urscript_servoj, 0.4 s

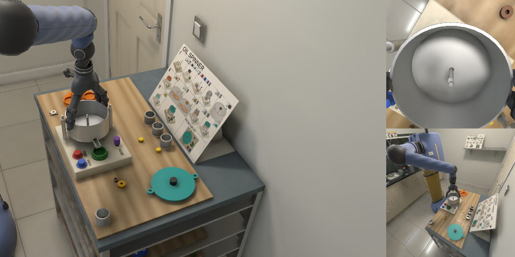R joints 97 30 -117 109 -66 -2 115, 693 -123 153, -1 -1 -100, 61 79 -1, 147, tips 0 -86 177, 15 84 178, -15 84 178. Torso joints 902. Base. Camera 807 -1327 1141, 17 74 -65, 98 -14 11
servoj([1.6945, 0.5218, -2.0490, 1.8973, -1.1555, -0.0299, 2.0049])
rq_move(9)
set_thumb([0.000, -0.086, 0.177])
set_index([0.015, 0.084, 0.178])
set_middle([-0.015, 0.084, 0.178])
set_torso([0.902])
set_base([0.000, 0.000, 0.0000])

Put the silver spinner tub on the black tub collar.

servoj([1.6936, 0.5223, -2.0491, 1.8962, -1.1552, -0.0305, 2.0036])
rq_move(0)
set_thumb([0.000, -0.092, 0.177])
set_index([0.015, 0.089, 0.178])
set_middle([-0.015, 0.089, 0.178])
set_base([0.000, 0.000, -0.0003])
